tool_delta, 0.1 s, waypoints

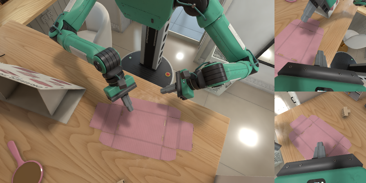R -20 589 229, 36 77 -52, -78 -5 -62, 0. L 124 601 312, -73 68 4, 3 -3 100, 0. Base. Camera 707, 1 89 46, 100 -2 0

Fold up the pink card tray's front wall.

R513493542501489504500 L491506520486490505500 B500500500
